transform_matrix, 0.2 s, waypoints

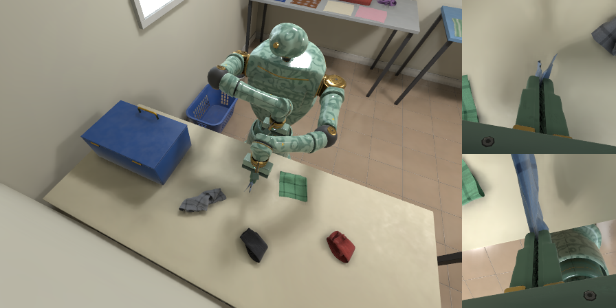R 429 68 152, 8 0 -100, 1 -100 1, 2. L 656 68 152, 16 -1 -99, -5 -100 0, 2. Base. Camera 1077 148 960, -51 -23 -83, -42 91 1
right matrix: 0.997 0.007 0.076 0.429 0.008 -1.000 -0.005 0.068 0.076 0.005 -0.997 0.152; gripper: 0.002
left matrix: 0.985 -0.045 0.164 0.656 -0.045 -0.999 -0.007 0.068 0.164 -0.001 -0.986 0.152; gripper: 0.002
base: 0.000 0.000 0.000

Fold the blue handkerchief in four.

right matrix: 0.997 0.006 0.076 0.430 0.006 -1.000 -0.004 0.068 0.076 0.005 -0.997 0.152; gripper: 0.003
left matrix: 0.985 -0.046 0.166 0.656 -0.045 -0.999 -0.008 0.068 0.167 0.000 -0.986 0.152; gripper: 0.003
base: 0.000 0.000 -0.001
